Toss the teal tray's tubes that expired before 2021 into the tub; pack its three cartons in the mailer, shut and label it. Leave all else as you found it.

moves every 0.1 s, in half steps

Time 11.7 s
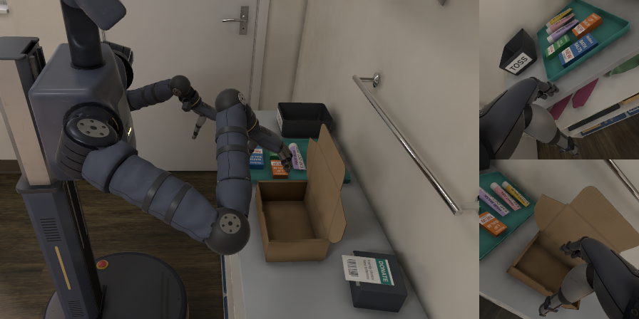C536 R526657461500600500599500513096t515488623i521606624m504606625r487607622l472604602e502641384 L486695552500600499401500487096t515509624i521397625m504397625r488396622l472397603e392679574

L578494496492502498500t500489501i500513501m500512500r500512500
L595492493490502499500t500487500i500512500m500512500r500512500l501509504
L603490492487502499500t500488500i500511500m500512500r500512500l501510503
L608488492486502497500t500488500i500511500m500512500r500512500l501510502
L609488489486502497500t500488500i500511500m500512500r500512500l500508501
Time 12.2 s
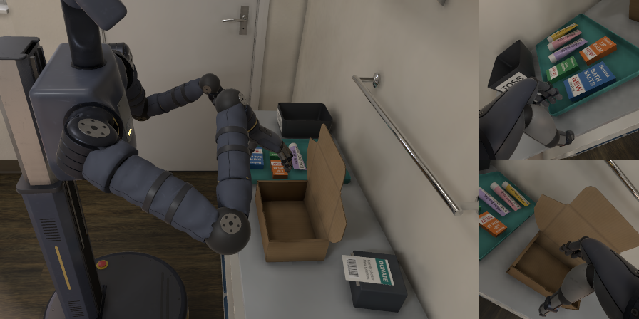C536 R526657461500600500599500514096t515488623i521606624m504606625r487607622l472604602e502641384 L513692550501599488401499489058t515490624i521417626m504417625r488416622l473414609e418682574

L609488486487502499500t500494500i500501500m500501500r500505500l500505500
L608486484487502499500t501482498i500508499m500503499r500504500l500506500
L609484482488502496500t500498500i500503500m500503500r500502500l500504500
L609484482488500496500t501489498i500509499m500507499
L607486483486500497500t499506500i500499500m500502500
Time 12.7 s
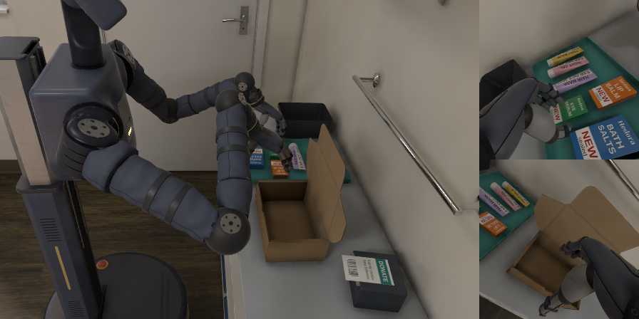C536 R526657461500600500599500513096t515488623i521606624m504606625r487607622l472604602e502641384 L543688545501597476400499490037t516477623i521426625m504424625r488422622l473420609e446679568

L602488486486500497500
L595490490488500496500t499507501
L577494492492500495500
L554496492493500497500
L526498496
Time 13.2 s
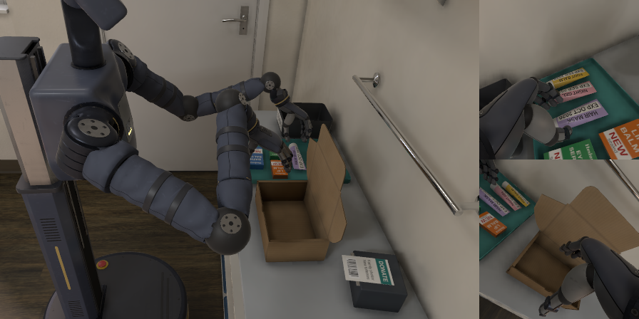C536 R526657461500600500599500514096t515488623i521606624m504606625r487607622l472604602e502641384 L564686542502594467400499491045t515483624i521423625m504423625r488422622l473420609e464671560

L507498500
hold
hold
L500522500
L500540500
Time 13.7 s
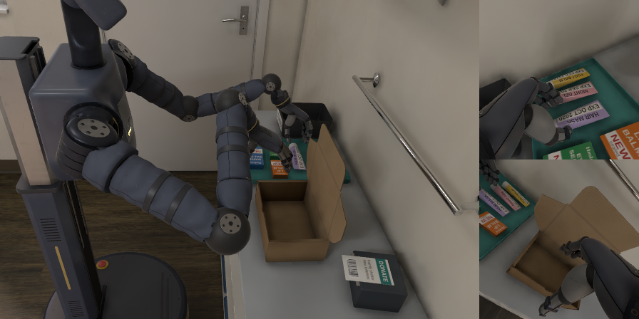C536 R526657461500600500599500514096t515488623i521606624m504606625r487607622l472604602e502641384 L564689542503595467400500491045t515483624i521423625m504423625r488422622l473420609e464672560

L498550501
L498550501
L497548499
L500538500
L500522500
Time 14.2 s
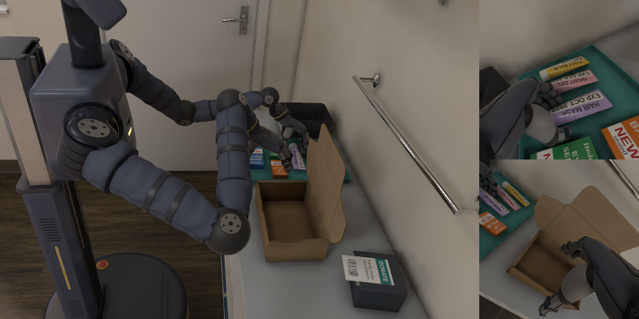C536 R526657461500600500599500514096t515488623i521606624m504606625r487607622l472604602e502641384 L564701542503594467400500491045t515483624i521423625m504423625r488422622l473420609e461675558

hold
hold
Lt500495500i500504500m500503500r500504500l500504500
L500502500m500504500r500505500l500505500
Lt500495500i500504500m500504500l500505500
Lt500496500i500504500m500504500r500505500l500505500
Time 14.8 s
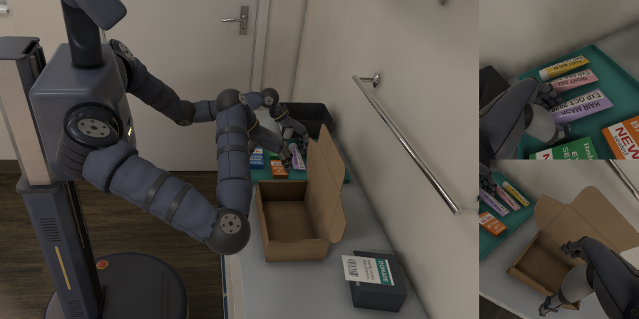C536 R526657461500600500599500514096t515488623i521606624m504606625r487607622l472604602e502641384 L564701542503595468400500491037t515479624i521427625m504426625r488425622l473425609e461676558

Lt500496500i500504500m500504500r500505500l500505500
Li500504500m500504500r500505500l500505500
Lt500501500i500499500m500504500r500505500l500505500
Lt500499500i500501500m500499500r500507500l500503500
Lt501494499i500503500m500499500r500505500
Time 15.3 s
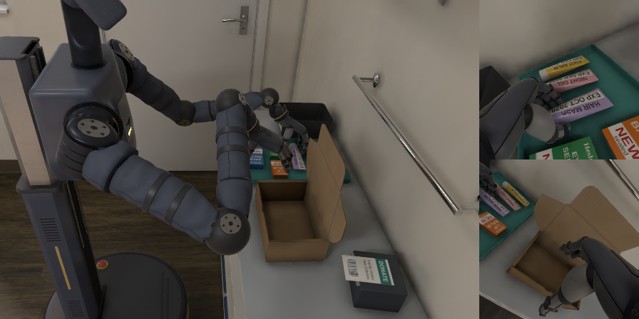C536 R526657461500600500599500514096t515488623i521606624m504606625r487607622l472604602e502641384 L564701542503595468400501491034t515478625i521428625m504430625r488429622l472432609e461676558

Lt501488498i500506499m500501500
Lt501487497i500507498m500503499r499501500
hold
Li500508498m500503499r500503500l500501500
hold
Lt500489498
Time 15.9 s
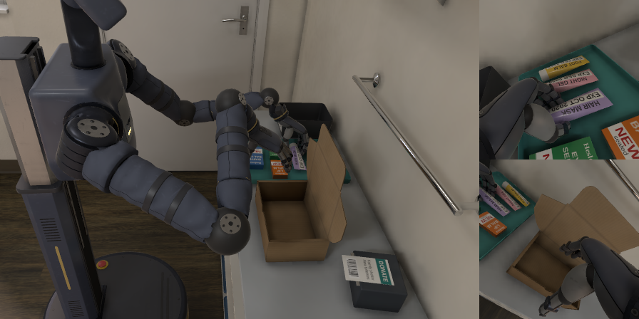C536 R526657461500600500599500514096t515488623i521606624m504606625r487607622l472604602e502641384 L564701542503595468400501491031t515475624i521429625m504430625r488431622l472433609e461676558

L498498501
L498478501
L499452503500498500500
L501428513502488499500t500490498i499507499l501501500
L500420526503476498500t500491498
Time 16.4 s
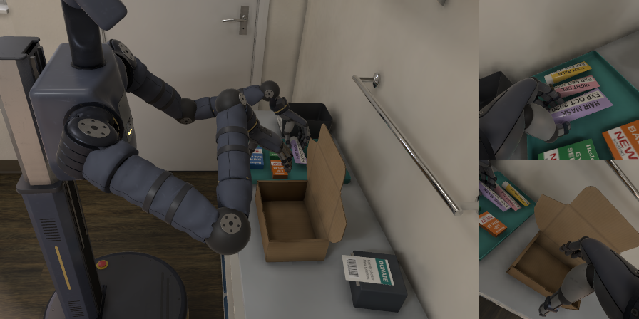C536 R526657461500600500599500514096t515488623i521606624m504606625r487607622l472604602e502641384 L564692543504595468401500487031t515476624i521429625m504430625r488433622l472433609e462674559

L502434537504466495500t500489498
L501456544504458495500t500488497
L501470547505456497500
L501474547507456496500i500508498l500501500
L501476547507456496500r500502499
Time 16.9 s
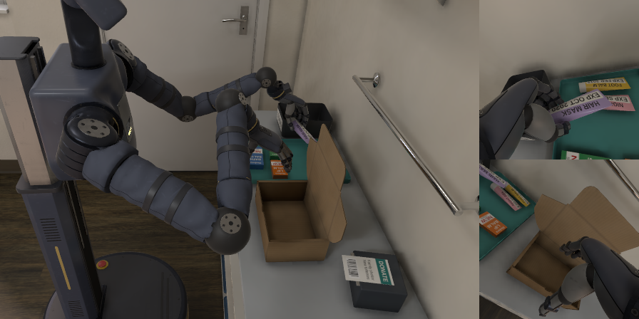C536 R526657461500600500599500514096t515488623i521606624m504606625r487607622l472604602e502641384 L565680555519596477413506452031t515475624i521429625m504430625r488433622l473433609e463673560

R499500498 L503478546507456496500
L506482548507456496500
R500500500 L510488550506456494500
L510492550506458494500i500507499r500500499
L512492549507458496500
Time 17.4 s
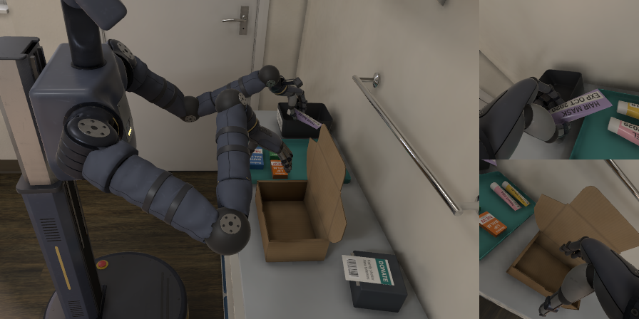C536 R526657461500600500599500513096t515488623i521606624m504606625r487607622l472604602e501641384 L567676569530595493440513421031t515476624i521430625m504430625r488433622l473434609e466671558

L514490548507456496500
L514490548507456496500r500499500
L514492548507456496500
L514494548507456496500
L514496548508456495500
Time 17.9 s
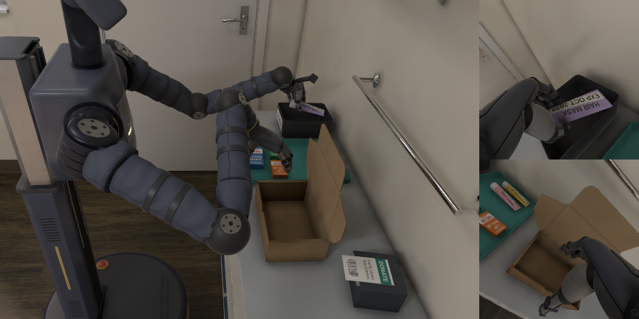C536 R526657461500600500599500513096t515488623i521606624m504606625r487607622l472604602e502641384 L571673584533594511478519404031t515476624i521429626m504430625r488432621l472433609e474664554

L514502548508458495500
L511530540505464497500
L508560532503472498500
L506584517503484498500
L501590506
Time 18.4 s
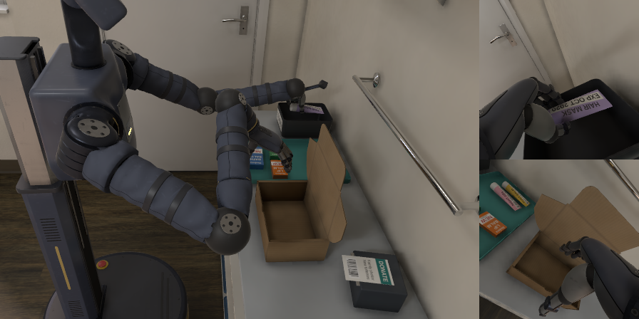C536 R526657461500600500599500514096t515488623i521606624m504606625r487607622l472604602e502641384 L574685594530592525507524403031t515475624i521429626m504430625r488432621l472433609e481658549

L497580499
L499556498t499492498i500506499m500502500
L499530498t500497500i500502500m500501500
Lt500501500i500499500m500499500r500499500l500499500
Lt500502500i500498500m500498500r500497500l500497500
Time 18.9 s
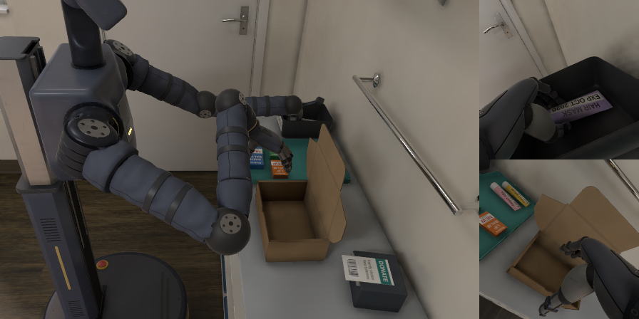C536 R526657461500600500599500514096t515488623i521606624m504606625r487607622l472604602e502641384 L574698594530592525507525403033t515477625i521429626m504430625r488432621l472433609e480660548

Lt500503500i500496500m500496500r500496500l500496500
Lt500505500i500495500m500495500r500494500l500494500
L500500500t500505500i500496500r500494500l500489500
Lm500497500r500495500l500491500
hold
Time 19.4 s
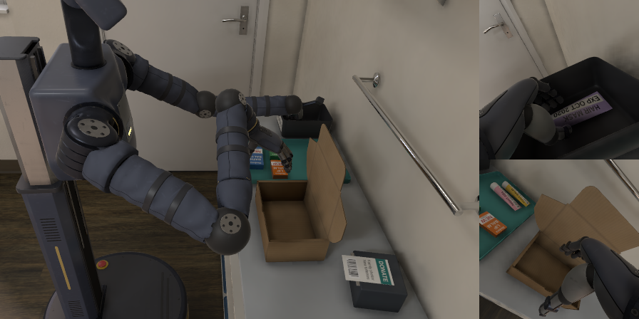C536 R526657461500600500599500514096t515488623i521606624m504606625r487607622l472604602e502641384 L574698594530592525507524403044t515482624i521423626m504424625r488424621l472422610e480660548

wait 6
L502500499
hold
hold
hold
L498474501
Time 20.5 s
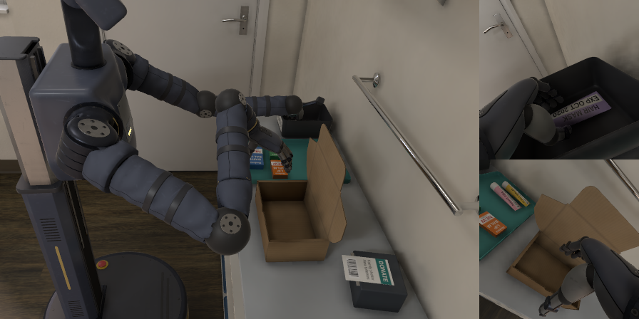C536 R526657461500600500599500514096t515488623i521606624m504606625r487607622l472604602e502641384 L574698594530592525507524403045t515483624i521423626m504423625r487423621l472421609e480660547

L499448498
L501422497
L502410492500506500500
L511422472502522503500
L519450451505536508500
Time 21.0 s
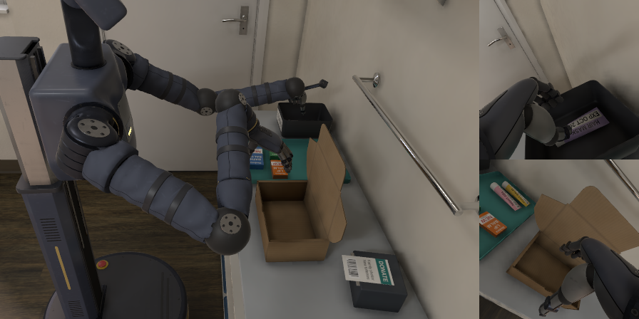C536 R526657461500600500599500514096t515488623i521606624m504606625r487607622l472604602e502641384 L575679591531592524500525403045t515483624i521423626m504423625r487423621l472421609e480658549

L523478439506546510500e489514505
L525496435506550510500e485518507
L524506433506550510500
L524508433506550510500
L525508435506552510500
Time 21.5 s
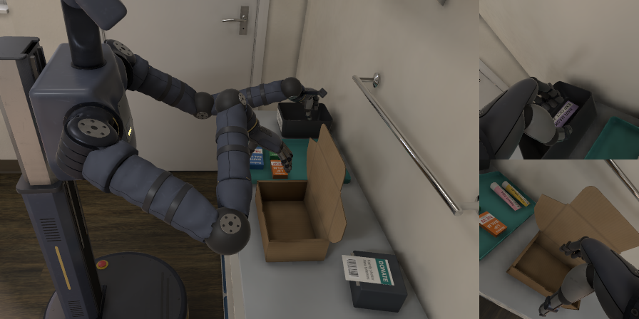C536 R526657461500600500599500514096t515488623i521606624m504606625r487607622l472604602e502641384 L582677573531594516455529415045t515483624i521423626m504423625r488423621l472421609e477662549

L527508434506552510500
L526510436505550508500
L526514436505550508500
L526518439505550508500
L526522439505550508500
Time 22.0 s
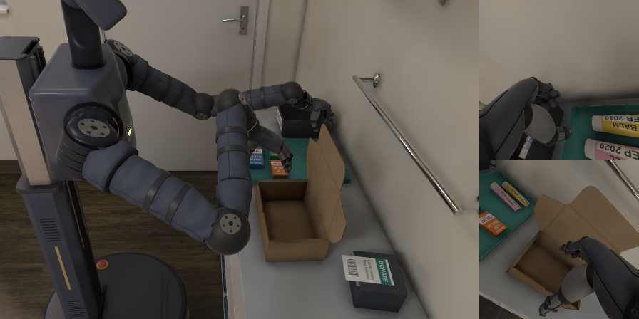C536 R526657461500600500599500514096t515488623i521606624m504606625r487607622l472604602e502641384 L589681555527596507419527448045t515483624i521423626m504423625r488423621l472421609e478662549

L525524437506550510500
L523520439506550510500
L520514445505544508500
L516512454503534505500
L510506475501518502500
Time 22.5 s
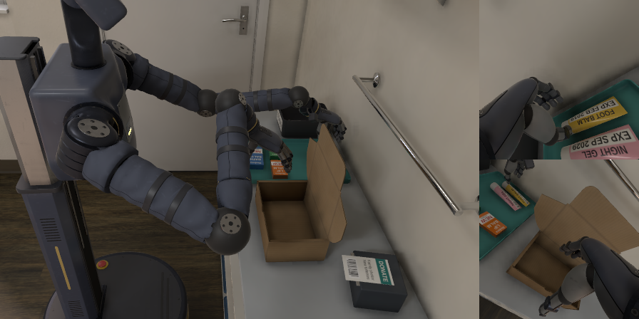C536 R526657461500600500599500514096t515488623i521606624m504606625r487607622l472604602e502641384 L594686539521598503403521488045t515483624i521423626m504423625r488423621l472421609e482657546

hold
hold
hold
hold
L503516501498500515500t500499500i500502500m500501500r500501500l500502500
L507532503497500530500
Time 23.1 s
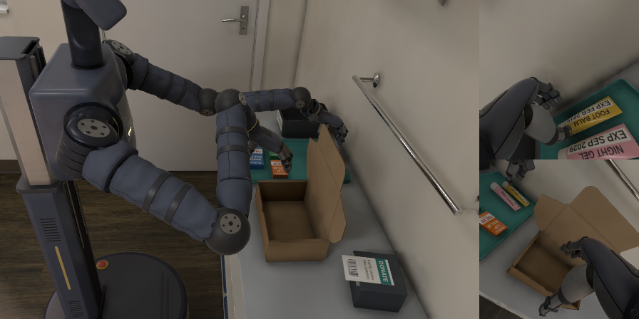C536 R526657461500600500599500514096t515488623i521606624m504606625r487607622l472604602e502641384 L595688539517599502402517490044t515483624i521423626m504423625r488423621l472421609e484655545

L506542501498500523500
L502548499500500512500
L498550501500500504500
L500542500
L500526500
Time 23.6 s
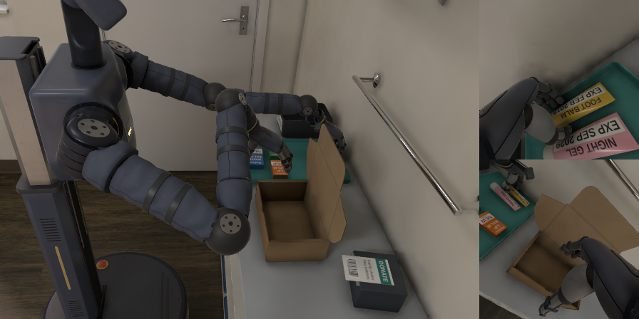C536 R526657461500600500599500514096t515488623i521606624m504606625r487607622l472604602e502641384 L595700539505600501401505490042t515482624i521425626m504424625r488424621l472422609e489648539

L502508499
L500500500
Lt500496500i500506499m500504500r500504500l500503500
L500500500t500495500i500506500l500504500
Li500506500m500505500r500505500l500504500
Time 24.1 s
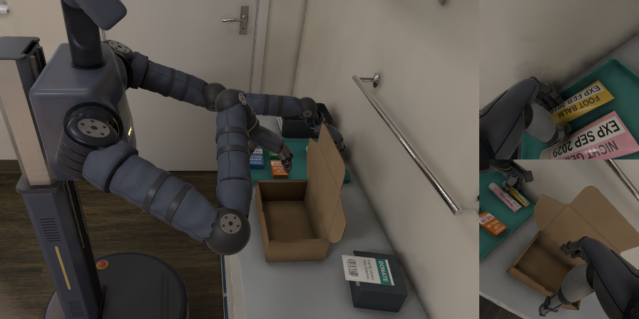C536 R526657461500600500599500514096t515488623i521606624m504606625r487607622l472604602e502641384 L595701539505600501401505490036t515479624i521429625m504428625r488427621l472425609e489648538

Lt500496500i500499500m500505500r500504500l500504500
Lt500501500i500499500m500505500r500504500l500505500
Lm500505500r500504500l500505500
Lt501496499i500504499m500500499r500506500l500505500
Lt501489498i500507499
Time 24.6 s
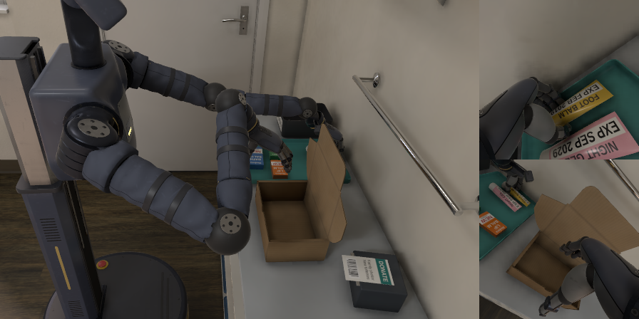C536 R526657461500600500599500514096t515488623i521606624m504606625r487607622l472604602e502641384 L595701539505600501401505490033t515479624i521429626m504433625r488433621l472432609e489648538

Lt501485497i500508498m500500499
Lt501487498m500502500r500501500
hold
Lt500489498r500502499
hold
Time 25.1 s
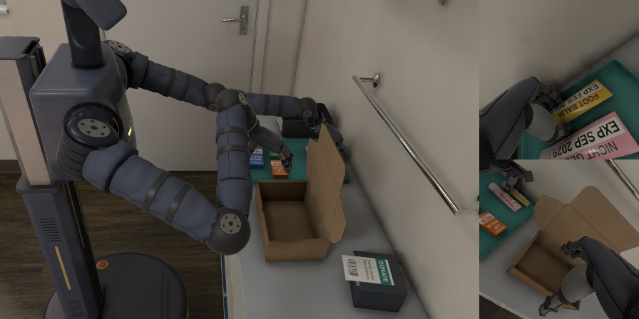C536 R526657461500600500599500514096t515488623i521606624m504606625r487607622l472604602e502641384 L595701539505600501401505490031t515477624i521430625m504432625r487434622l472433609e489648538

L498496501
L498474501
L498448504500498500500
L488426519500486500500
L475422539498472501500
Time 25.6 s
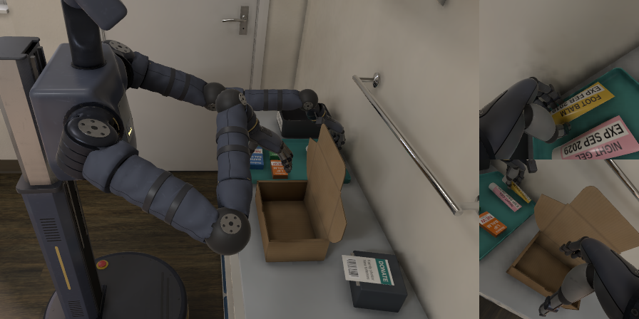C536 R526657461500600500599500514096t515488623i521606624m504606625r487607622l472604602e502641384 L594691541505600501401505486031t515477624i521430625m504432625r487435621l472433609e488649542

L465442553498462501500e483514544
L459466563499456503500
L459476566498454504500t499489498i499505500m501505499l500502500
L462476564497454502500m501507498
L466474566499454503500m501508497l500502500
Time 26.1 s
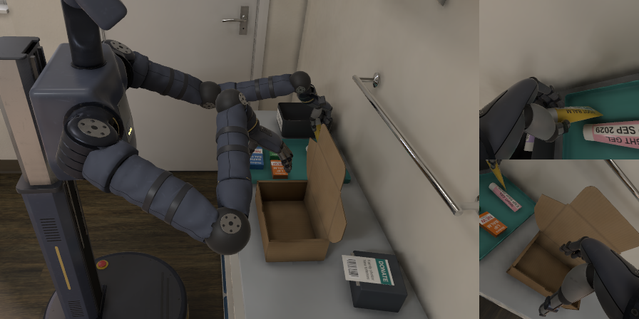C536 R526657461500600500599500514096t515488623i521606624m504606625r487607622l472604602e501641384 L584680557504600501414504448025t515473624i521435625m504431626r487435621l472435609e483653551

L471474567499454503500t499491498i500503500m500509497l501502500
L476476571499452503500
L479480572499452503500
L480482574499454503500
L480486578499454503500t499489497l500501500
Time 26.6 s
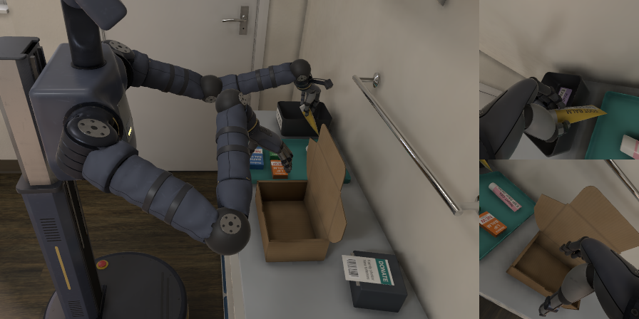C536 R526657461500600500599500513096t515488623i521606624m504606625r487607622l472604602e501641384 L577674576502600501445501417024t515474624i521437625m504432625r487435621l473437609e484647554

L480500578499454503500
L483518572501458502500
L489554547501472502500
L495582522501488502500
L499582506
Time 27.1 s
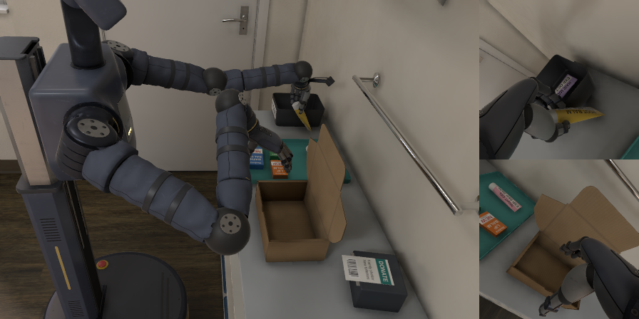C536 R526657461500600500599500513096t515488623i521606624m504606625r487607622l472604602e501641384 L574683591500600500472500404023t516475624i521438625m504435623r487436621l473438609e487641554

L497570499t498491498i500500499m500503501
L496564500497498502500t500504501i500496501m500493504r500499500
L497556502t501510502i500495501m499486506l500499500
Lt501510502i500493502r500498500l500497500
Lt501509501i500491502m499485508r500497500l500496500
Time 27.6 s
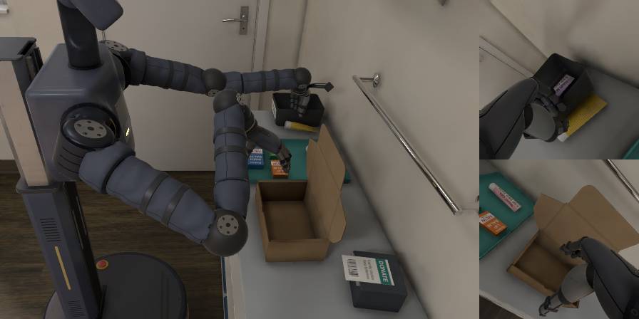C536 R525657460500600500599500514096t515488623i521606624m504606625r487607622l472604602e501641384 L574686590502600503473504404013t515473624i520442623m504447615r487433621l473437609e487642552

Lt500507500i500489502m499484508r500496500l500495500
Lt500508500i500479502m500478509r500492500l500485500
Li501476501m500474509r500491500l500488500
Li501474501m500471510r500494500l500491499
Li501474501m501469510
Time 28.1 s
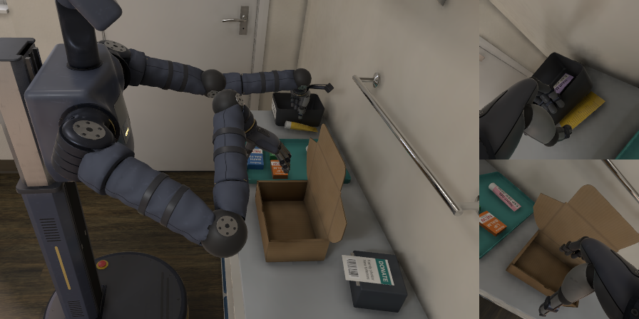C536 R525656460501600501599499513096t515488623i521606624m504606625r487607622l472604602e501641384 L574686588502600504473504404032t515482624i521433623m504439617r487423621l473422609e487642552

Li501475501m501467509
L499554522i501475500m502465509l500499500
Li501479500m502466508
Li500483500m501468507r501506500
Lr502508500
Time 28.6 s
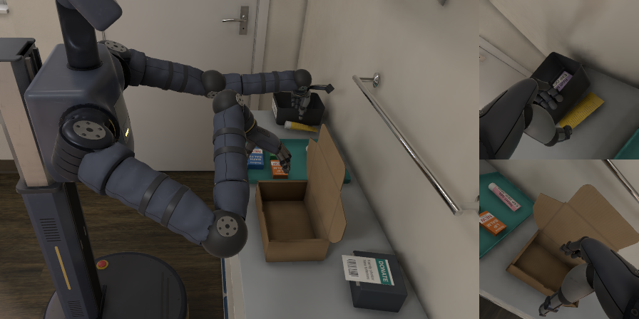C536 R525656460500600501599499513096t515488623i521606624m504606625r487607622l472604602e501641384 L574685588503600505473505404043t515483624i522420625m505430621r486416622l472420609e487643552

Lm501468505r502510499
Li499487500m501467505r502512499
Li499488500m501466504r501513499
Lr501514498
L496552524i499489500m500465504r502516498
L497540518i499490500r502517497
L498524515i499491500r502518497
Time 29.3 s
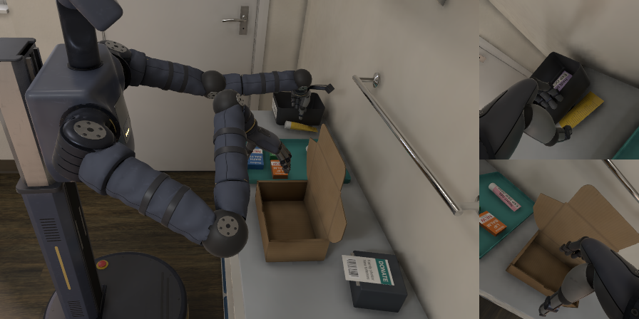C536 R525657460500600501599500514096t515488623i521606624m504606625r487607622l472604602e501641384 L574685588502600504473505404045t515483624i522419626m505428623r487415622l472420609e487643552

L499508510i498492499m500464503r502520497
L499496506i498494499m500464502r502522496
L500488500i499497500m499466501r502524496
R500500500 L499484498i500501500r502522495
L500470488i501507500r502525494
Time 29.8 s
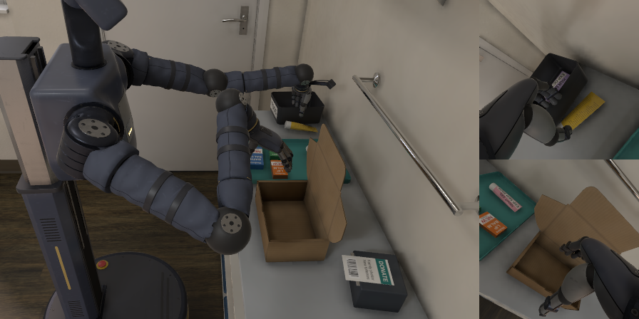C536 R526657462500600500599500514096t515488623i521606624m504606625r487607622l472604602e502641384 L574682588500600500473500404052t515483624i520414626m506418627r487415623l472420609e487642552

L497456480i501509500m498474499r502527494
R498500497 L498454478500500500500i501507500m497476498r502528493
L499460479i500504500m497479498r503527493
L499478487m498505500r501501499
L498494497m500521500r499488504
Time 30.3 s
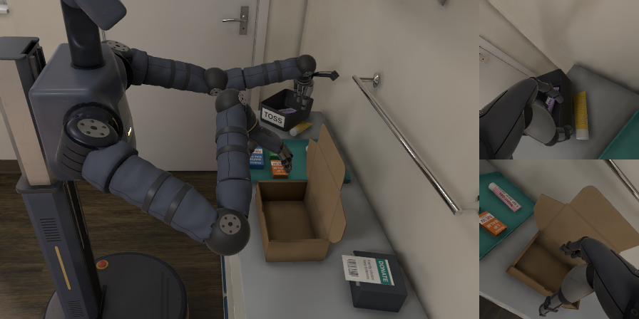C536 R526657461500600500599500514096t515488623i521606624m504606625r487607622l472604602e501641383 L574673583500600500473500404056t515483624i521423626m503401626r489439617l472420609e488640552

Lm501523500r499482505
R499500503 Lm501517499r499487503
L500500500
hold
L498500501
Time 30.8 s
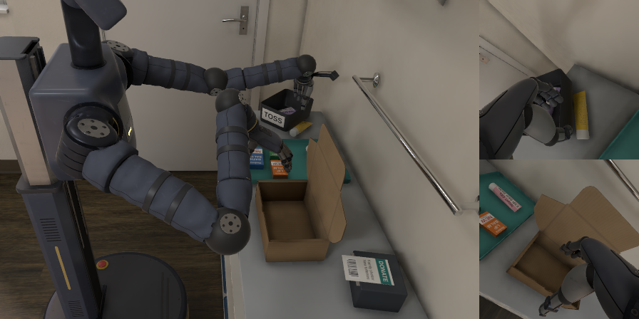C536 R526657461500600500599500513096t515488623i521606624m504606625r487607622l472604602e502641384 L574673584500600500473500404045t515483624i521423626m504422626r488423621l472420609e488640552

hold
L498500501500502500500t500504501i500497500m500497500r500496500l500497500
L498500497506516501500
L495502492511532503500t500503500e476536526
L491504489514544503500l500499500
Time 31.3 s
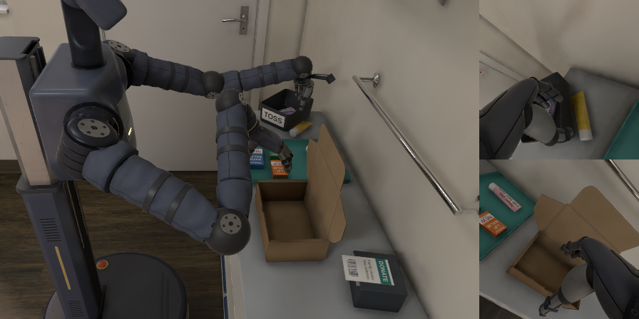C536 R526657461500600500599500514096t515488623i521606624m504606625r487607622l472604602e502641384 L573673583499600506457505410052t515487625i521420626m504420626r488419621l472418609e485645555

L490504487515550505500
L490504485515552505500
L490504485517552504500
L492504486517552504500
L490504487517552504500
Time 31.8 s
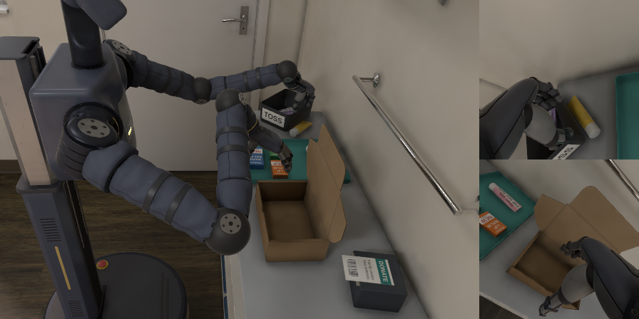C536 R526657461500600500599500514096t515488623i521606624m504606625r487607622l472604602e501641384 L571674579502598522420514442052t515487624i521420626m504420626r488419621l472417609e475655564

L490504487515552505500
L490504487516552507500
L489504486517552504500
L489504486517552504500
L488504489515552505500
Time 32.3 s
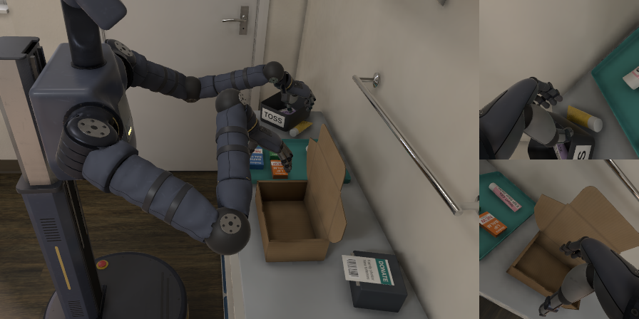C536 R526657461500600500599500514096t515488623i521606624m504606625r487607622l472604602e501641384 L568675576511593535402515490052t515487624i521420626m504420626r488419621l472417609e466659573

L488504489515552505500
L490506487517552504500
L491514489515550505500
L496542498512538504500
L500568504508526502500
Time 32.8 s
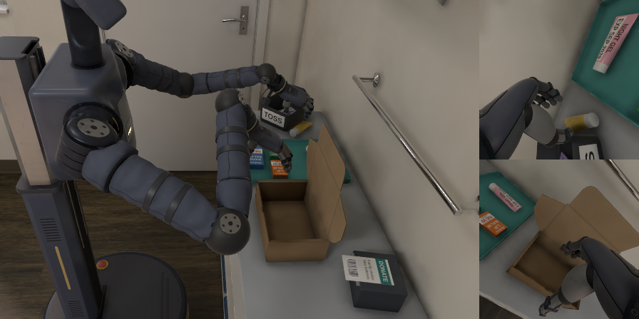C536 R526657461500600500599500514096t515488623i521606624m504606625r487607622l472604602e501641384 L567681574524589540406510534052t515487624i521420626m504420626r488419621l472417609e459659580

L505578508
L507570512500504500500
R500500500 L508558509
L509546511
L509540511
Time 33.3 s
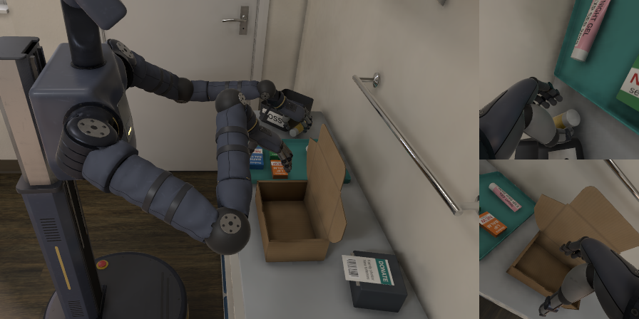C536 R526657461500600500599500513096t515488623i521606624m504606625r487607622l472604602e501641384 L569698577525589539408509537051t516486624i521420626m504420626r488419621l472417609e457663578

L510536513500498500500
L518522506496494500500
L527506495494492501500
L533498489492490503500t499501500
L532496492492486503500
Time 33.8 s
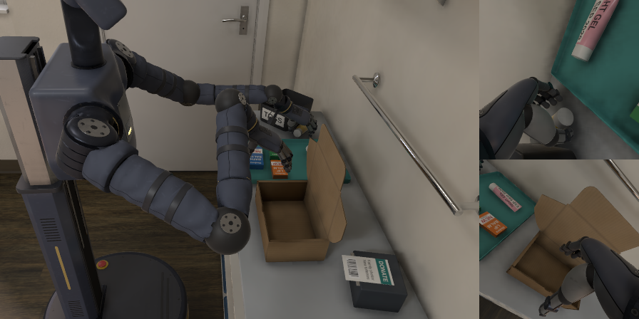C536 R526657461500600500599500514096t515488623i521606624m504606625r487607622l472604602e502641384 L575702577520591536405509530052t515487624i521420626m504420626r488419621l472417609e463663572

L531496497491486501500
L528496496491490501500
R500500500 L520486497494492501500
L511470503496494500500t500496500i500503500m500504500r500504500l500503500
L502456515489500505500i500502500m500502500
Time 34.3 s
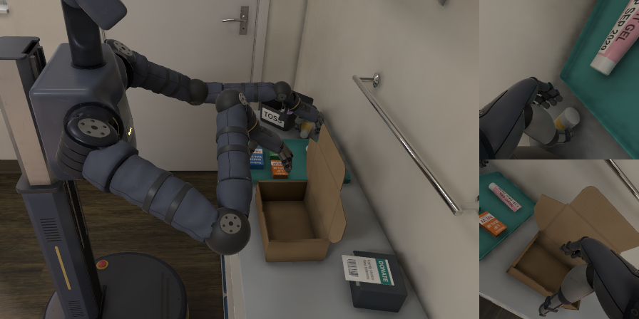C536 R526657461500600500599500514096t515488623i521606624m504606625r487607622l472604602e501641384 L581697577516594531403509522049t515486624i521421626m504421626r488421621l472419609e470659567

L498446527479504511500i500503500m500503500r500503500
L499450536472506513500t500496500i500502500
L502460534470508512500t500501500i500501500
R500500500 L501476521481504507500t500501500
Lt500501500
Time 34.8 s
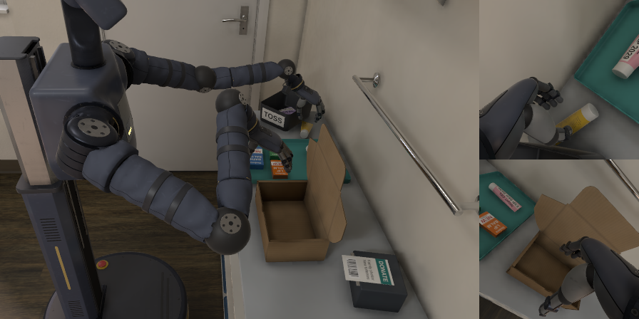C536 R526657461500600500599500514096t515488623i521606624m504606625r487607622l472604602e501641384 L580687583508599511403505525046t515484624i521423626m504423626r488423621l472420609e477646569

L500500500500500500500
L500500500
L498500501
hold
L498502501
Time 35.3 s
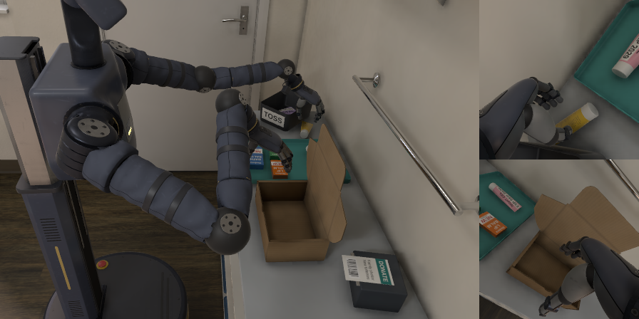C536 R526657461500600500599500514096t515488623i521606624m504606625r487607622l472604602e501641384 L580688583508599511403506525046t515484624i521423626m504423626r488423621l472420609e477646569

L499518498
L499536498500502500500
L496548498
L496550498500502500500
L497548499
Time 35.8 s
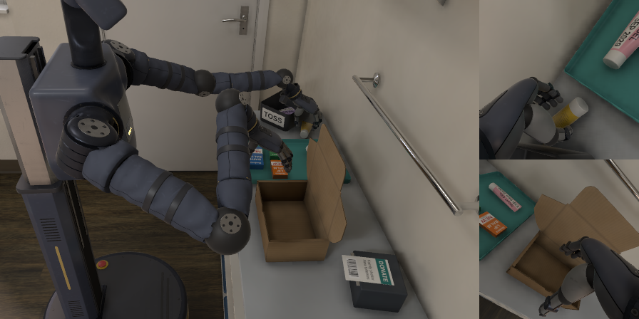C536 R526657461500600500599500514096t515488623i521606624m504606625r487607622l472604602e501641384 L579698583508599510404505526046t515484624i521423626m504423626r488423621l472420609e476649567

L500538500
L500520500
L500506500
hold
Lt500496500i500505500m500505500r500504500l500505500
Lt500495500i500506500m500506500r500505500l500506500
